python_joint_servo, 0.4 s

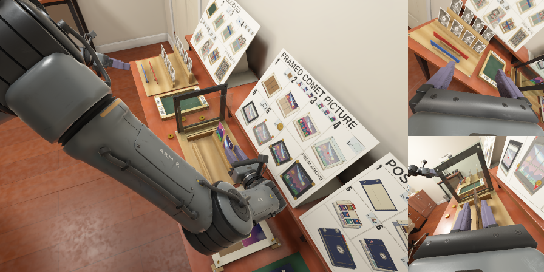R joints 18 46 -57 55 -24 63 -150, 437 -274 96, 38 92 -14, 89 -40 -22, 26. L joints -38 32 8 115 -18 -12 -128, 394 327 172, 80 -26 -53, -8 -94 34, 94. Torso joints 605. Base. Camera 19 -565 807, 43 45 -78, 71 -70 -1
right.servo_j([0.319, 0.799, -0.988, 0.958, -0.418, 1.092, -2.610])
right.gripper.move(0.026)
left.servo_j([-0.662, 0.566, 0.134, 2.013, -0.323, -0.216, -2.225])
left.gripper.move(0.094)
torso.move(0.605)
base.move(0.000, 0.000, 0.000)

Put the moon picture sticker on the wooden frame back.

right.servo_j([0.319, 0.799, -0.990, 0.958, -0.414, 1.089, -2.616])
right.gripper.move(0.000)
